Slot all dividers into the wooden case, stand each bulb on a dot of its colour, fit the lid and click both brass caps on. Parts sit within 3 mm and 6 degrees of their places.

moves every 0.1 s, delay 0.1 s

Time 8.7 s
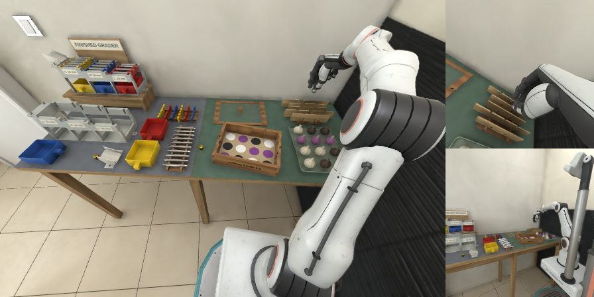C550 R609610437501599514507486599008t521552676i534581678m509581678r486557594l469555584e566550301

R503529539
R503533542501500500500
R502534534
R501532522
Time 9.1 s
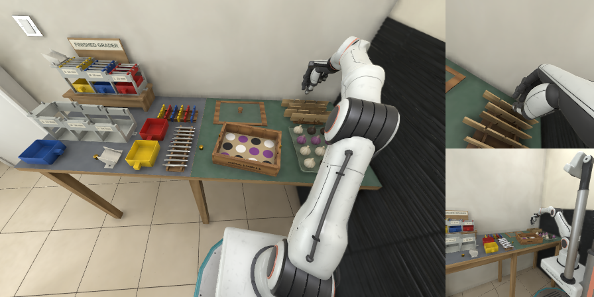C551 R610624453501599513507487599008t521552676i534581678m509581678r486557594l469555584e571565316

R501523510
R500515503
R500505500
hold
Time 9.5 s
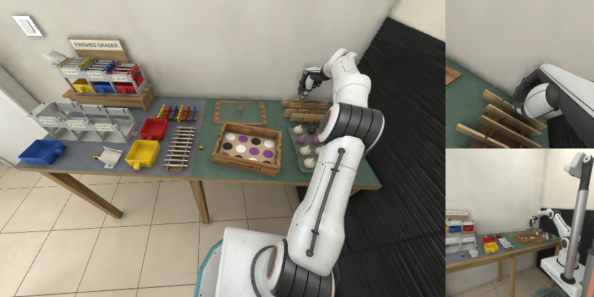C551 R610632456501599514507486599008t521552676i534581678m509581678r486557594l469555584e571568319

R500499499
hold
hold
hold
R500504498
